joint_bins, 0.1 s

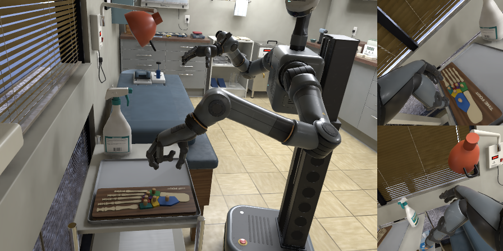R joints 25 57 -3 135 -122 60 -97, 479 -45 1130, 24 80 -54, 97 -18 17, 96, tips 17 -13 122, 29 106 124, 6 107 125, -18 107 121. L joints -17 65 33 104 65 -70 8, 467 619 974, 6 2 -100, -97 -22 -7, 47, tips 16 -15 124, 26 -78 125, 6 -79 124, -13 -40 67. Torso joints 609. Camera 333 1336 1414, 10 -91 -40, -99 -14 6

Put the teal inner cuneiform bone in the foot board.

done
